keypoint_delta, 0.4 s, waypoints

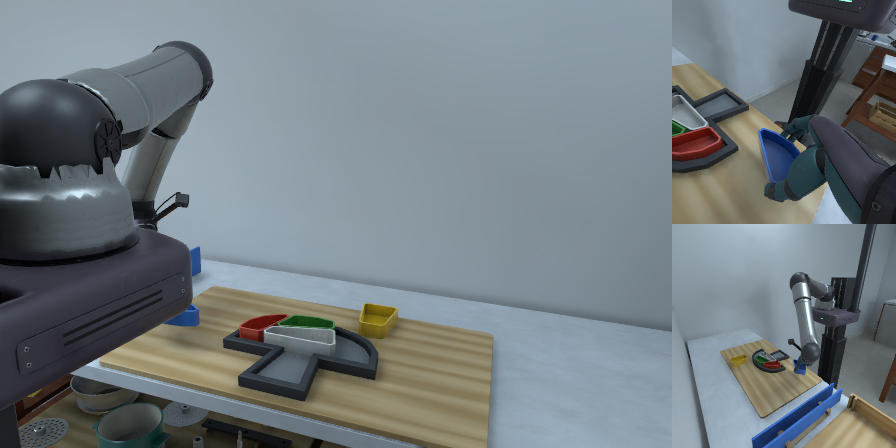R -305 403 884, 44 90 -2, 5 -4 -100, 70, tips 15 2 124, 24 90 125, 7 85 125, -9 40 58, -21 40 53. Base. Camera 501, 1 25 97, 100 -3 0

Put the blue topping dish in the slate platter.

R555495475468499516520500558t502510500i500497500m500493499r499501498l500501499 B500500500
